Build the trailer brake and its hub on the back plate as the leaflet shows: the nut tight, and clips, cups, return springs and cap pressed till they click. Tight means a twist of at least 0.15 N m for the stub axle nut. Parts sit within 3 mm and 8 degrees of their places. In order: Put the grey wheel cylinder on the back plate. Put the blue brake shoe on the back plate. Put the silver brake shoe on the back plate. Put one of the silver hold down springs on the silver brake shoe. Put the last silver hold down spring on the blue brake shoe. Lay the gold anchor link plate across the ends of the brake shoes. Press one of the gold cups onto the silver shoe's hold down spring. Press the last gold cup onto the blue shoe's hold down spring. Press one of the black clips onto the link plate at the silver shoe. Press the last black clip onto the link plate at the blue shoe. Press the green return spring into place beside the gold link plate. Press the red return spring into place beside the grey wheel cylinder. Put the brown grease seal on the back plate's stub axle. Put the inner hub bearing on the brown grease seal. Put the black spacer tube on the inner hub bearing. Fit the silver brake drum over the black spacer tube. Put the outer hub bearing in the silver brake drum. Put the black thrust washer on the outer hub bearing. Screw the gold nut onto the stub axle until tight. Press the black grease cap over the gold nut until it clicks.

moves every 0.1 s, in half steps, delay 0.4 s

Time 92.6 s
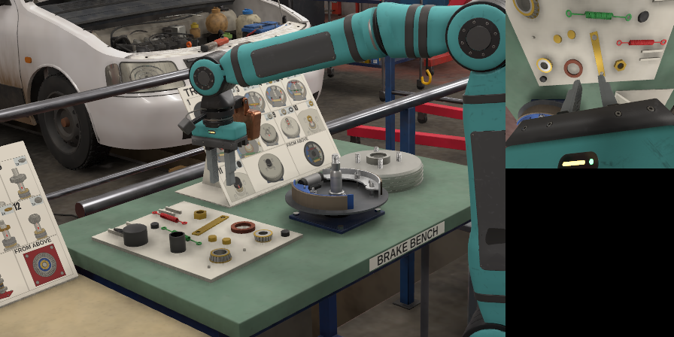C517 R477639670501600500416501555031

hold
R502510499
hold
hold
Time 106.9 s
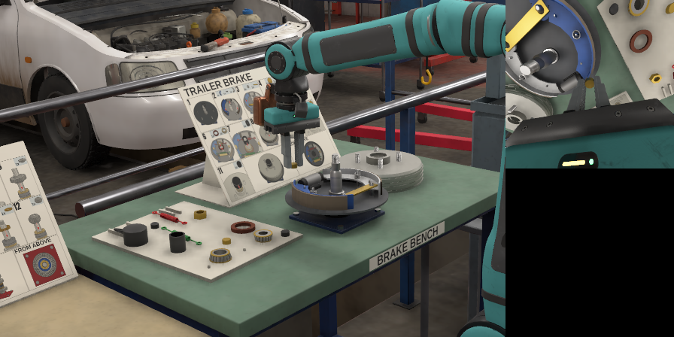C517 R523634687499600500410499457017

R594508507
R560518503501496498500
R533522502
hold
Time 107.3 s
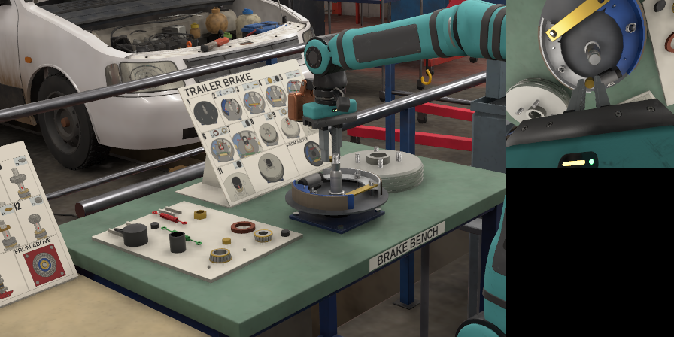C517 R541634692499600499412499453017

hold
hold
hold
R501500498
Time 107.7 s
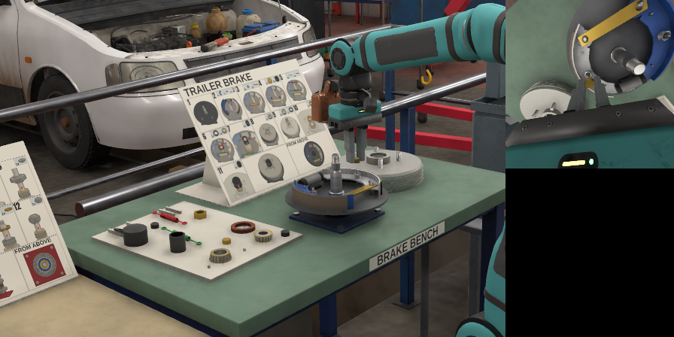C517 R553637694500600500413500451017

R501504498
R501508498
R503510499
R503510499
R501510498
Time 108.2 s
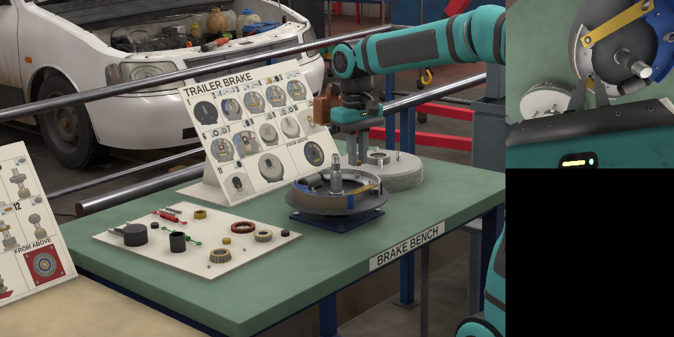C517 R554638694500600500413500450017

R501510498
R501510498
R501510498
R501510498
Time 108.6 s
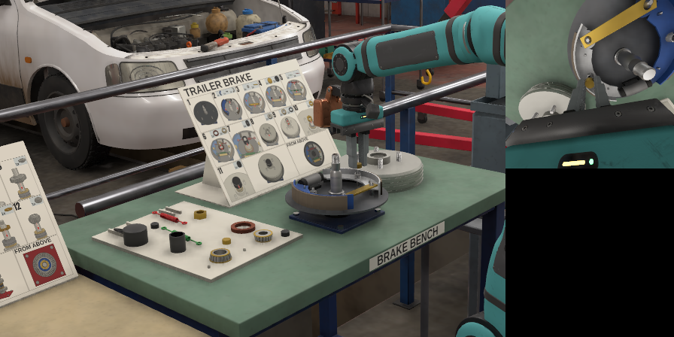C517 R554640694500600500413500450017

R501510498
R501510498
R501508498
R501512498
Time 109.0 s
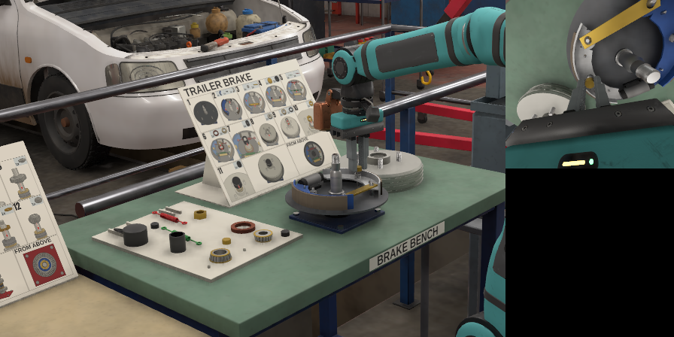C517 R554641694500600500413500450017

R501514498
R503516499
R503516499
hold
hold
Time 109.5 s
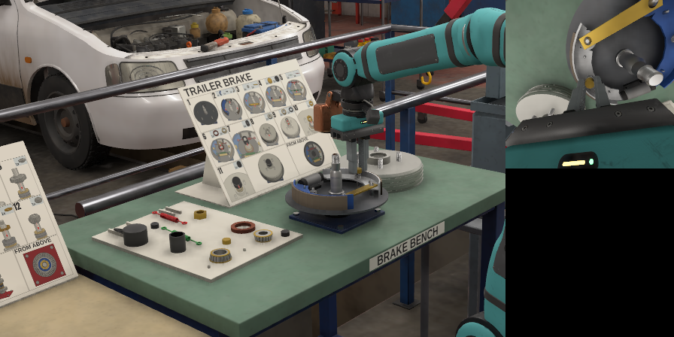C517 R554642693500600500413500450017

R503508499
R503502499500500500510
R503500499500500500507
R501494498
R501484498
R498468499
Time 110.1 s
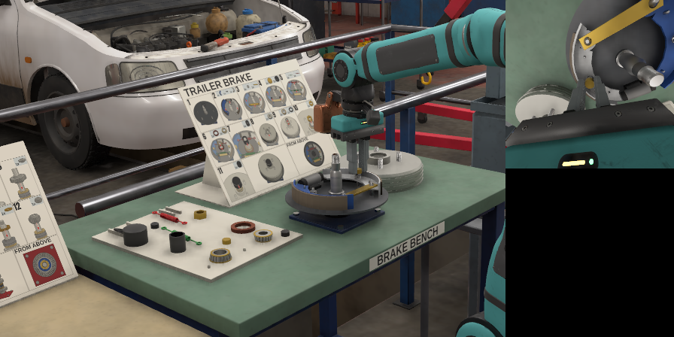C517 R554642693500600500413500450019

R486444497
R466430495
R431438488500500500503
R397456483
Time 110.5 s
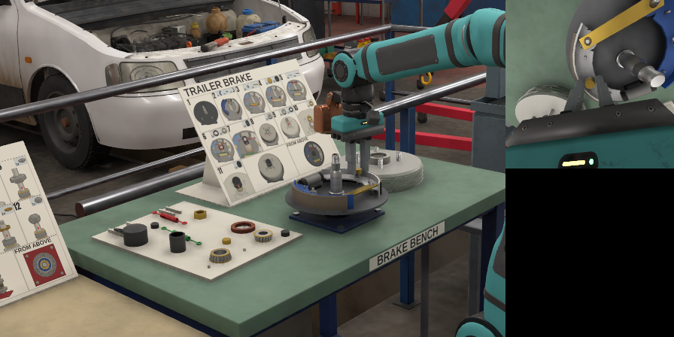C517 R554642693500600500413500450024

R375476472
R366490460
R369496443
R372498429499500502503
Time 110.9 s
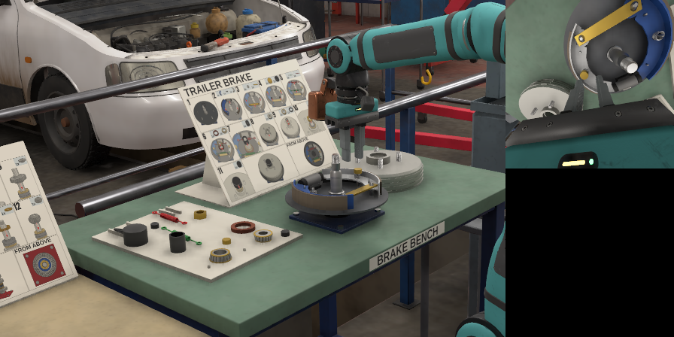C517 R547633693500600501413500450027

R379498417
R383498410
R387498403
R392498399
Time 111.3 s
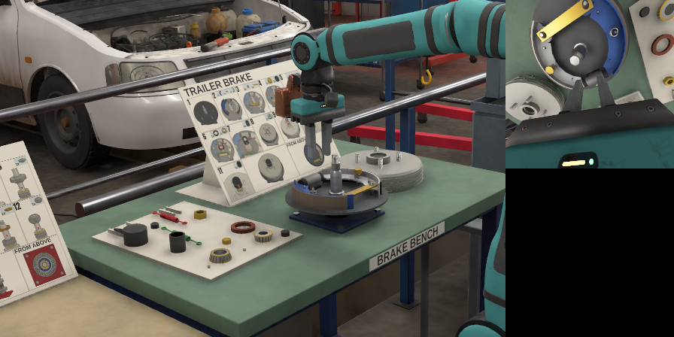C517 R527631687501600501413501450030

R394500395
R397502395
R398514396
R403530400
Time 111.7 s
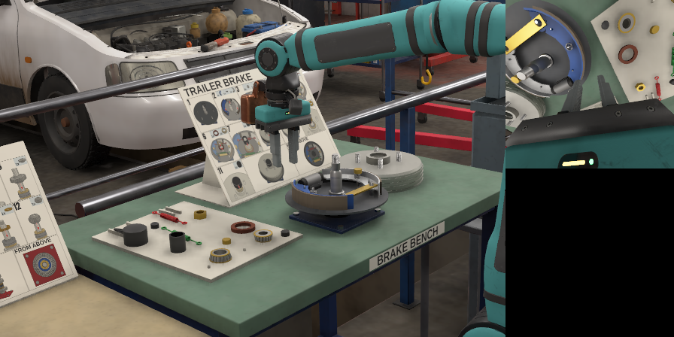C517 R509631673500600501413501450030

R415560412
R431582428
R454594451
R474594469
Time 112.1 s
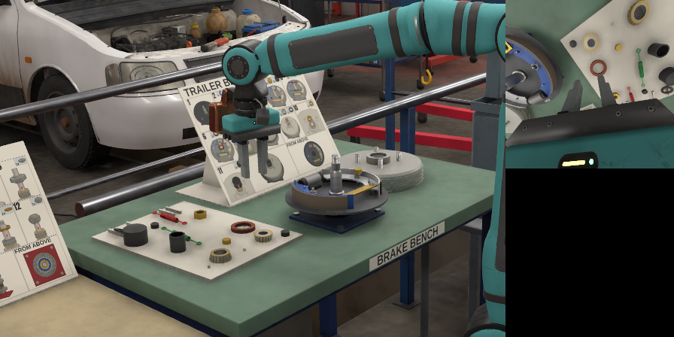C517 R494631659500600501413501450030

R488576484
R497558494
R499532497
hold
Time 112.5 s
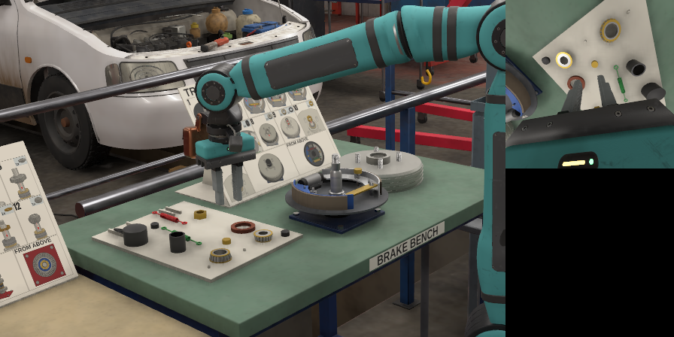C517 R482642647500600501413501450030

hold
hold
hold
R503508499
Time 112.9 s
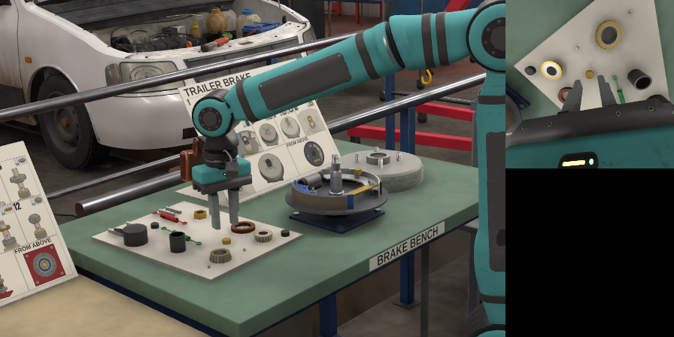C517 R481653645500600500413500450030

R503518499
R503530499
R503536499
R503534499
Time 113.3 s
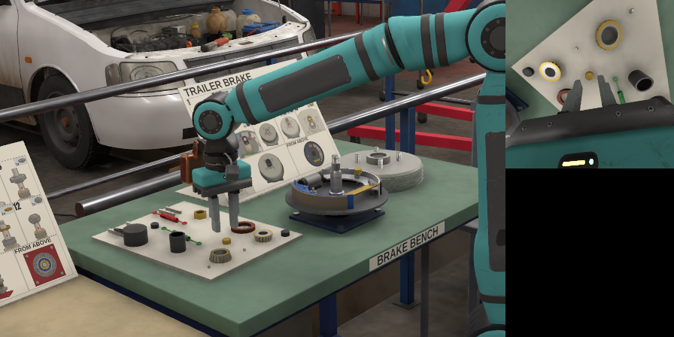C517 R481653645500600500413500450030

R503526499
hold
hold
R502500501
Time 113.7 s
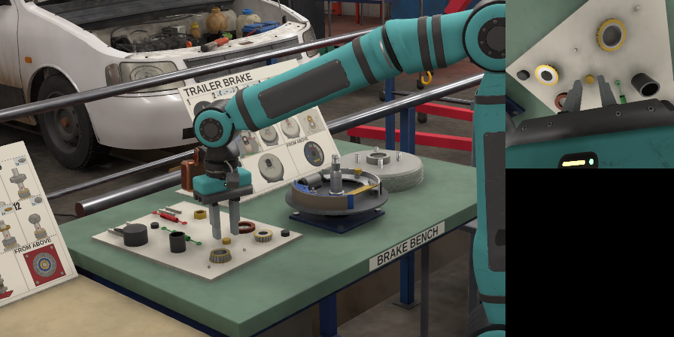C517 R481658645500600500413500450030

R502500501500500500470
hold
hold
hold
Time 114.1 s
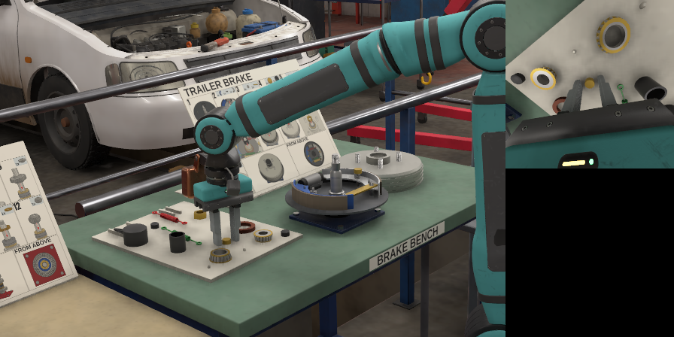C517 R481661645500600500413500450030

R503496499
R503484499
R503466499
R506436501500498500500
R513408505500496500500
R533390514500492500500
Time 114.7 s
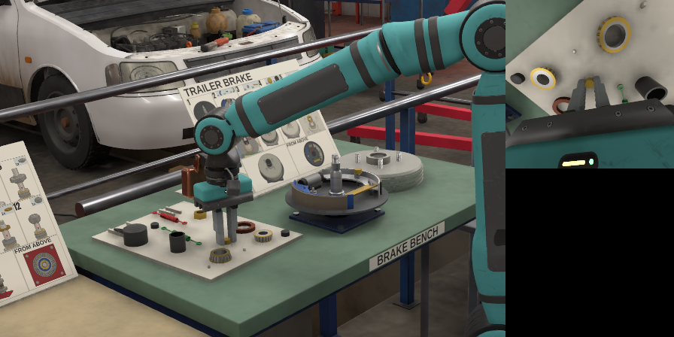C517 R481661645500600500413500450016

R557384526500486500500
R586400540500482500500
R609424552500480500500
R626454559501480498500
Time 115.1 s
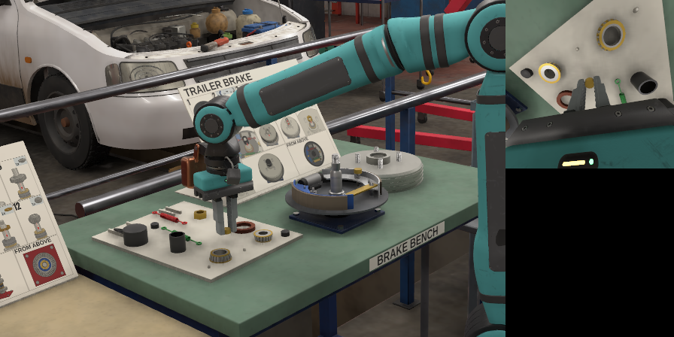C517 R481653645500600500414500450016

R635474562501478498500
R638488562501478498500
R635496561501480498500
R623500556501484498500
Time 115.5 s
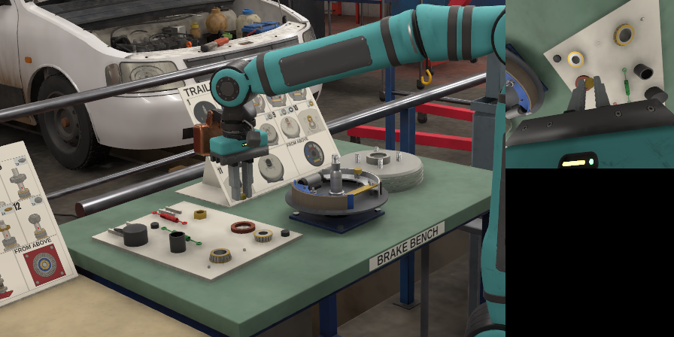C517 R494637652499600500419499442016

R605504547501488499500
R575514534
R546522519
R523520508
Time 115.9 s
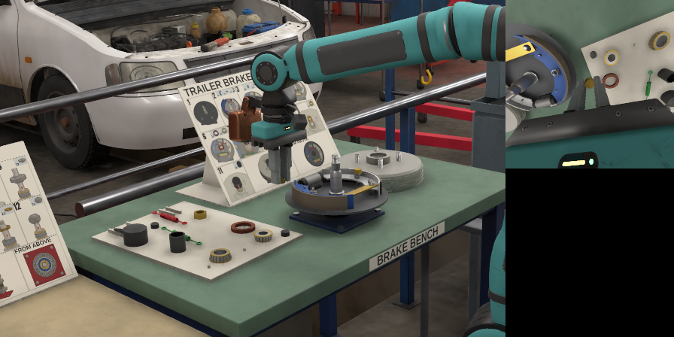C517 R513634660499600500425499434016

hold
hold
hold
hold
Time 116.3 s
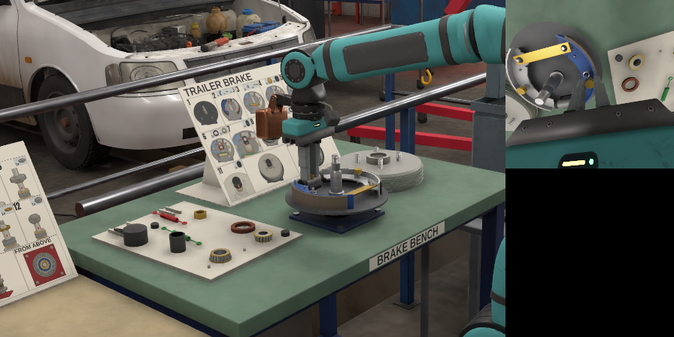C517 R526636667500600500429500430016

R501502499
R501506499
R501510499
R501510499
R501510499
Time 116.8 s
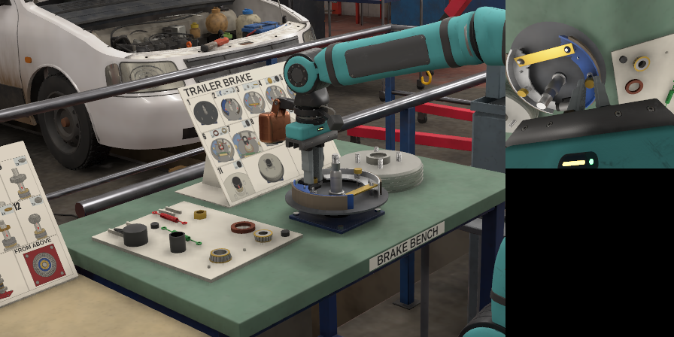C517 R527638667500600500429500430016

R501510499
R501510499
R501510499
R503510500
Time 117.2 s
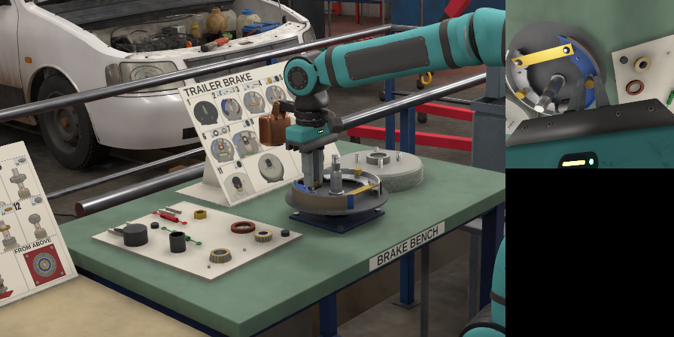C517 R527640667500600500429500430016

R503508500
R503508500
R503512500
R501510499
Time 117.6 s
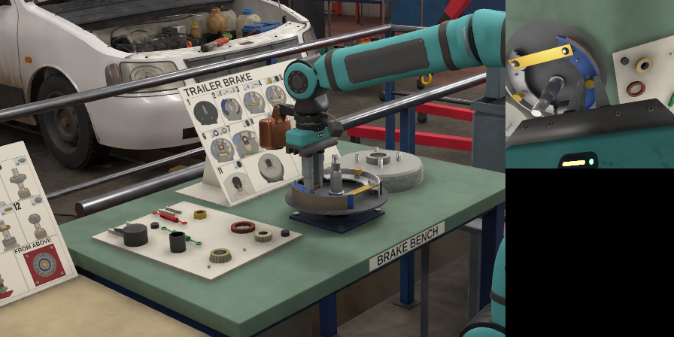C517 R527641667500600500429500430016

R501512499
R501514499
hold
R503514500
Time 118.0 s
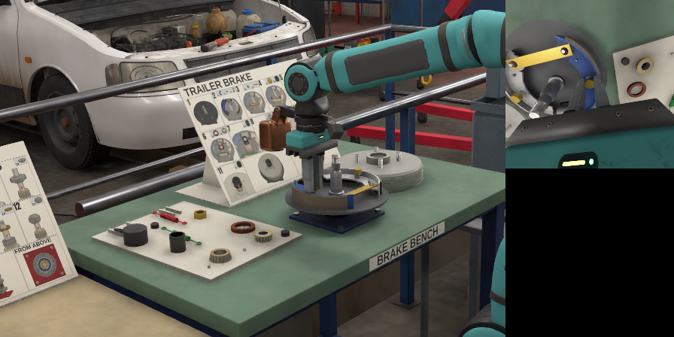C517 R527642667500600500429500430016

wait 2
R503508500
R503502500500500500510
R503502500500500500508
R501498499
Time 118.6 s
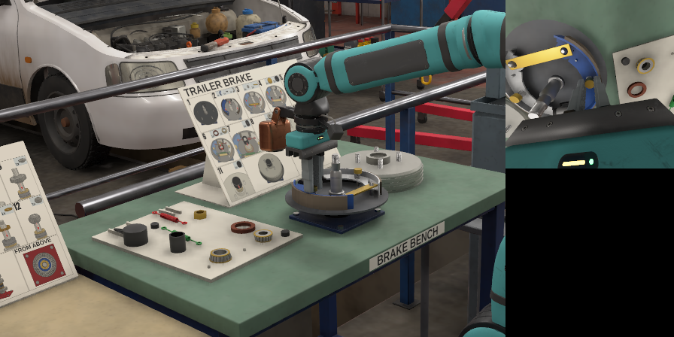C517 R527643667500600500429500430016

R501486499
R499470499
R476456499500498500500
R448450502500496500500
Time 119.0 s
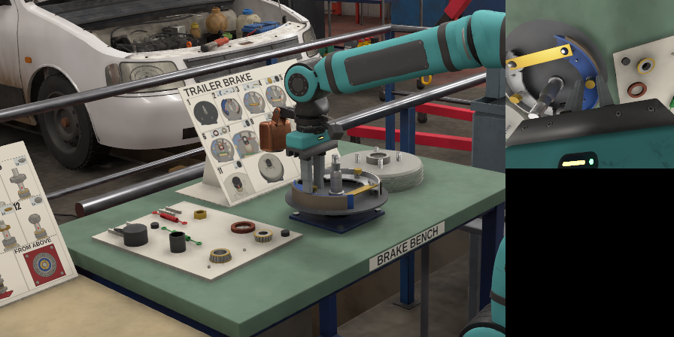C517 R527643667500600500429500430024

R411462505500494500500
R383476507500492500503
R363490506500490500500
R354496507500488500500
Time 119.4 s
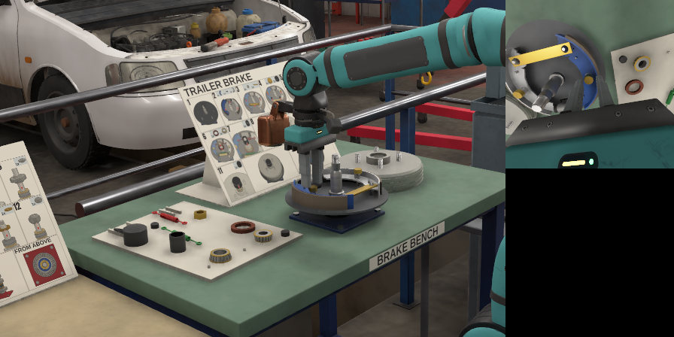C517 R525639667500600500429500430024

R353498507500488500500
R352498507499486501503
R352498507498486501500
R352498507500486503500
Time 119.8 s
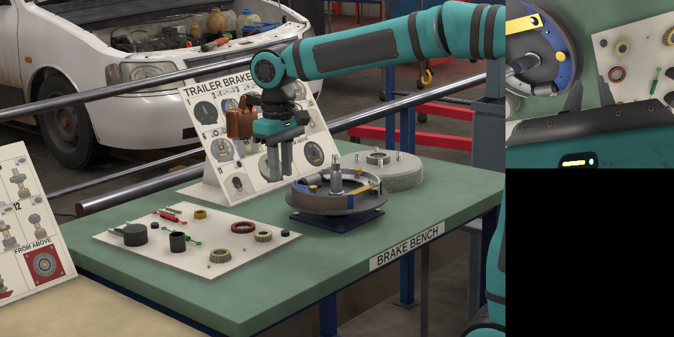C517 R507635668500600500432500427027

R351498507501486502500
R351500507501486502500
R352502506500486500500
R355510508498486501500
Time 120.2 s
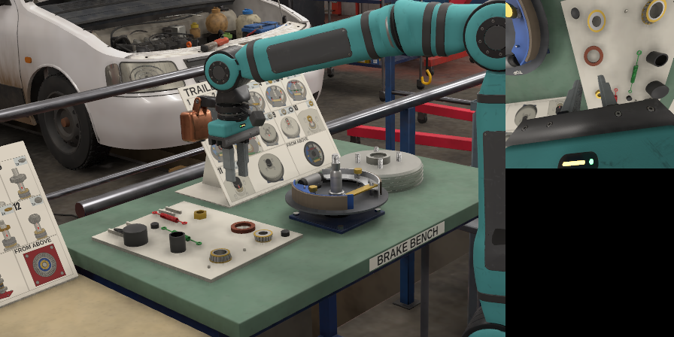C517 R481635670501600500439500421030

R366532507498488501500
R385558507499490503500
R417578503501492502500
R449584501
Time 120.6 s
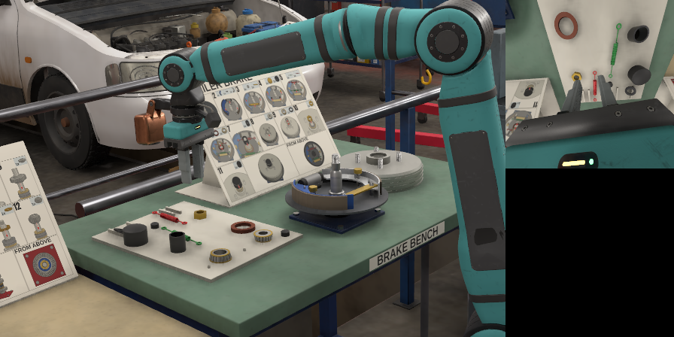C517 R458635671501600500445501417030

R475572501
R491554501
R498534501
hold
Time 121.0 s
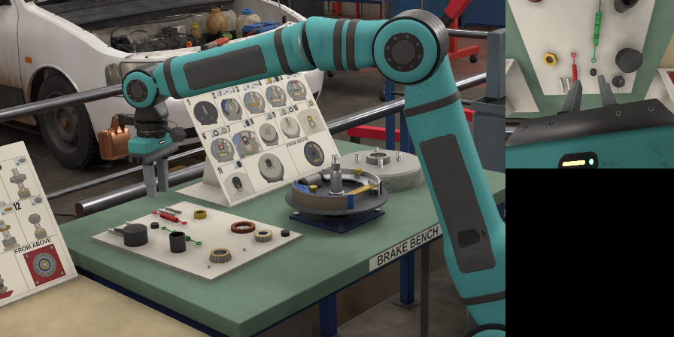C517 R442646672501600500449500414030

hold
hold
hold
R502506499
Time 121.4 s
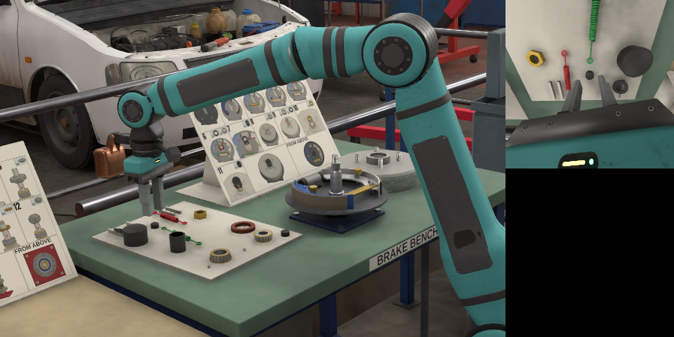C517 R441653672500600500449500414030

R503514498
R503528498
R503534498
R503532501
R503524501
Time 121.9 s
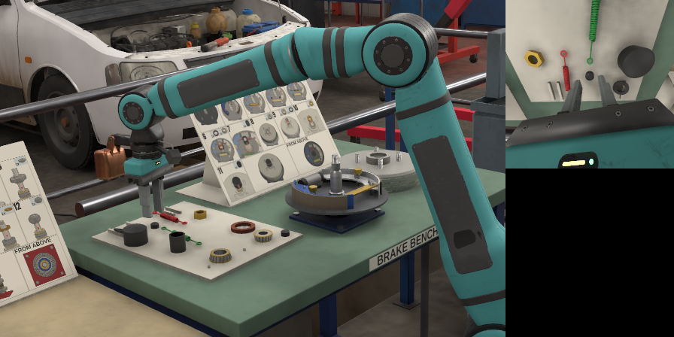C517 R441654672500600500449500414030

R503514501
hold
hold
hold
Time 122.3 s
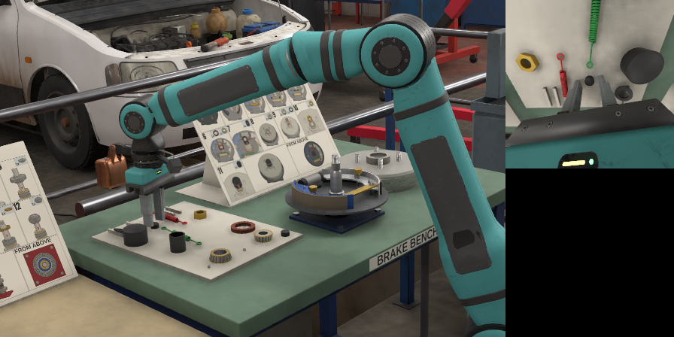C517 R441659672500600500449500414030

R502498499498498501470
hold
hold
R502498499500500500500
hold
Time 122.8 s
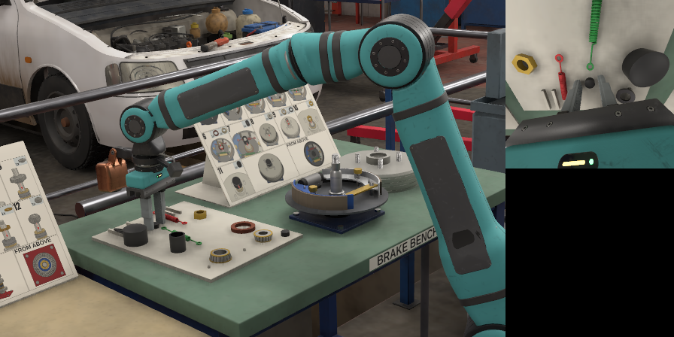C517 R441660672500600500449500414030

hold
R501496502
hold
R501488502
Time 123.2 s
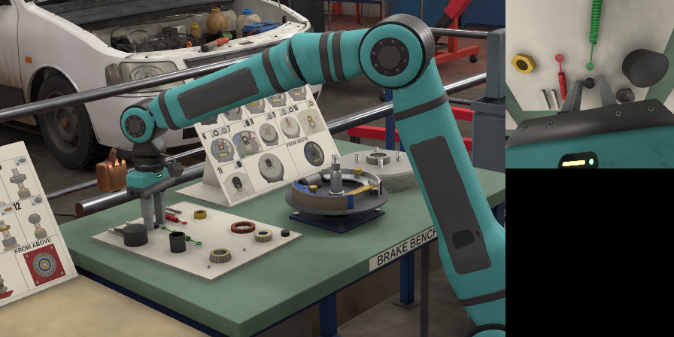C517 R441661672500600500450500413017

R502474499
R502448499
R502418499
R503390501
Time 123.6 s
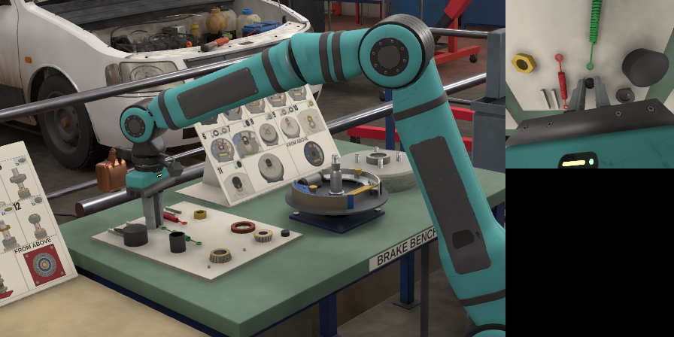C517 R441660672500600500450500414017

R503368501
R513356502500498500500
R531356501500494500500
R559374503500492500500
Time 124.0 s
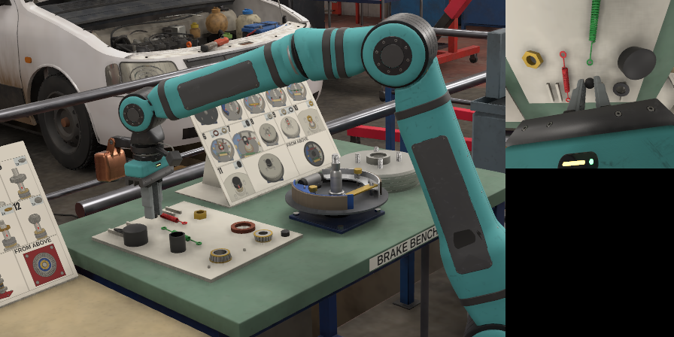C517 R441652672500600500450500414017

R594402504500490500500
R622436506500488500500
R642464506500488500500
R649484506499486498500
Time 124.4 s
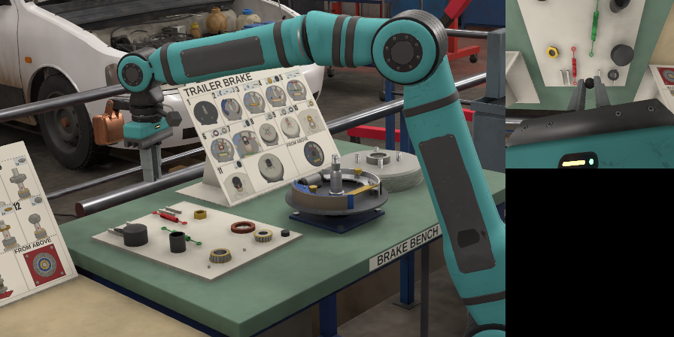C517 R444629672500600500452500412017

R653492507499486498500
R654498507499486498500
R655498508502486499500
R655498506502486499500
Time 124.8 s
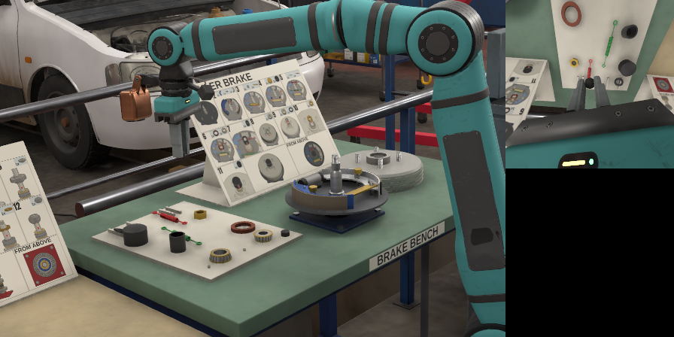C517 R464621673499600500457500410017

R654498507502484499500
R654498506500484500500
R653498507499484498500
R654498506499486498500
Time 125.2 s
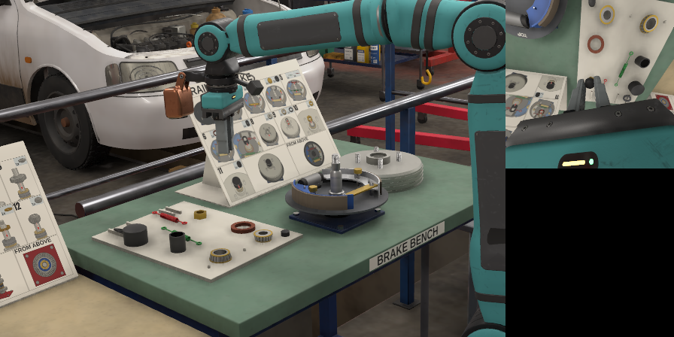C517 R485621674500600500464500407017

R653498508501486498500
R654498506502486499500
R653496507502486499500
R654498506500488500500
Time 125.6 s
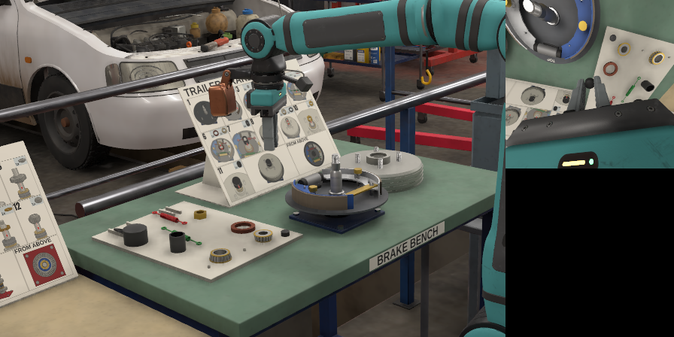C517 R512621676500600499473499404017

R653498507500488498500
R644514505500490498500
R627538506502490498500
R598566503502492498500
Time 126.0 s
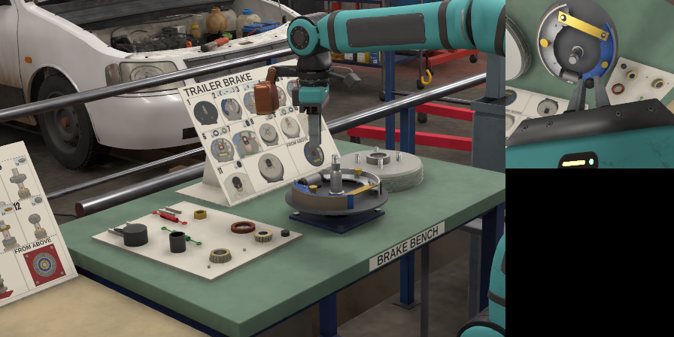C517 R532621677499600500479500402017

R559584503
R529584502
R510572501
R504548499
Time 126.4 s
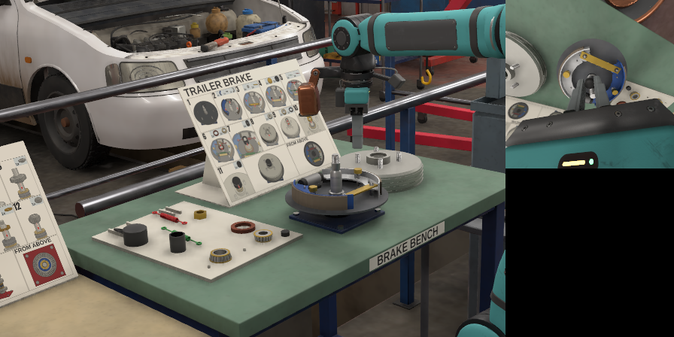C517 R556626678499600499485499401017

R502526498
hold
hold
R502500500
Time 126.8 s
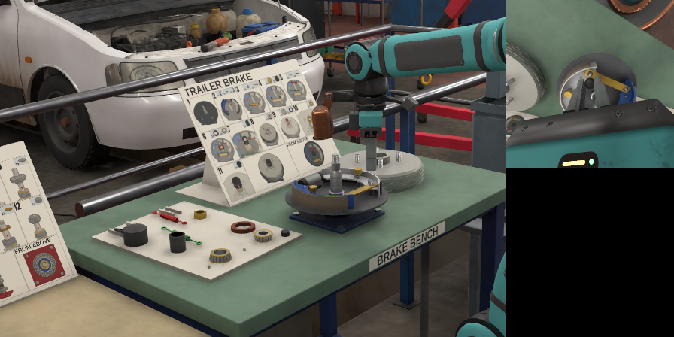C517 R559638678500600500486500401017

hold
R502498500
R502500500
R504504497
R504510497
R504512497
